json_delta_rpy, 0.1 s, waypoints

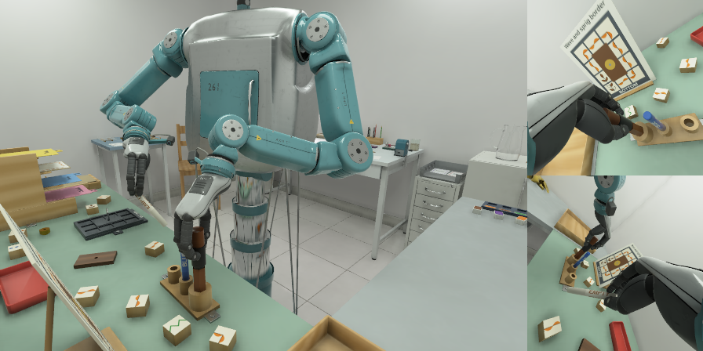R 374 -80 179, 31 18 -93, 64 68 35, 8, tips 15 35 124, 21 57 125, 5 59 125. L 443 165 131, 0 0 -100, -99 -15 0, 18, tips 16 -27 124, 24 -60 125, 6 -62 125. Base. Camera 803 512 417, -83 -48 -28, -50 87 1

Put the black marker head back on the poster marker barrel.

{"right": {"position": {"x": -0.4, "y": 0.6, "z": 0.2}, "rotation": {"roll": -0.6, "pitch": -0.2, "yaw": 0.0}, "grip": 0.00, "thumb": {"thumb_x": 2.7, "thumb_y": 11.4, "thumb_z": -2.9}, "index": {"index_x": -0.7, "index_y": -8.7, "index_z": -3.8}, "middle": {"middle_x": 0.1, "middle_y": -2.6, "middle_z": -1.2}}, "left": {"position": {"x": -1.7, "y": -1.0, "z": -2.0}, "rotation": {"roll": 0.1, "pitch": 0.1, "yaw": -38.4}, "grip": 0.04, "thumb": {"thumb_x": 0.0, "thumb_y": -16.9, "thumb_z": -5.0}, "index": {"index_x": -1.1, "index_y": 6.0, "index_z": -2.1}, "middle": {"middle_x": -0.2, "middle_y": 9.1, "middle_z": -3.2}}, "base": {"forward": -0.9, "left": 0.5, "turn_left": 0.0}}
